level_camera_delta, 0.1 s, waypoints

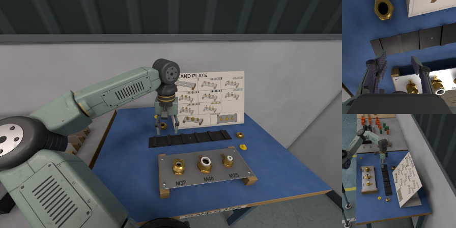R -15 346 368, 1 100 -1, 100 -1 -7, 60. Base. Camera 1323, 0 58 81, 100 0 0

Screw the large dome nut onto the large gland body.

R486514548501462501500 B500500500
